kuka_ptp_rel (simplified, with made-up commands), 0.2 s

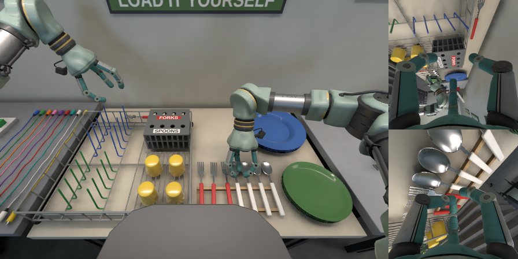R joints 88 33 -99 100 -104 111 29, 387 -149 825, -48 1 -88, -88 -1 48, 15, tips 0 -2 135, 19 11 147, -19 11 147. L joints 90 44 -65 67 -120 121 12, 597 286 1008, 8 -43 -90, 90 41 -11, 69, tips 0 42 147, 37 -21 146, -37 -21 147. Torso joints 280. Base. Head 0 46. Camera 107 1 1317, 69 0 -72, 0 -100 0

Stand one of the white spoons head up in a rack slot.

R: PTP_REL {A1 -0.66, A2 -0.18, A3 -0.17, A4 -0.33, A5 -0.32, A6 -0.54, A7 0.05}
R: GRIP(15.5)
R: SET_thumb({thumb_x 0.0, thumb_y 4.9, thumb_z -2.8})
L: GRIP(80.8)
L: SET_thumb({thumb_x 0.0, thumb_y 7.8, thumb_z 0.0})
L: SET_index({index_x 6.6, index_y -3.9, index_z 0.0})
L: SET_middle({middle_x -7.4, middle_y -4.6, middle_z 0.0})
